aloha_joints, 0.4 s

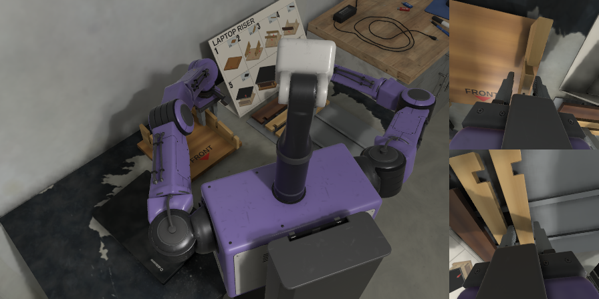R joints 75 57 96 86 -60 -100 126, 539 -309 33, -6 12 -99, -91 -41 0, 40. L joints 105 -11 30 44 -7 -78 77, 626 24 56, 0 0 -100, 40 -91 0, 42. Torso joints 650. Base. Camera -364 242 1113, 61 -17 -77, -31 -95 -4
[1.841, -0.191, 0.524, 0.760, -0.115, -1.362, 1.347, 0.45, 1.315, 0.990, 1.677, 1.509, -1.040, -1.740, 2.193, 0.43, 0.650, 0.000, 0.000, 0.000]

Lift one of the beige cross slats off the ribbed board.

[1.841, -0.191, 0.524, 0.760, -0.115, -1.362, 1.347, 0.45, 1.280, 0.984, 1.700, 1.501, -1.065, -1.728, 2.183, 0.43, 0.650, 0.000, 0.000, 0.000]
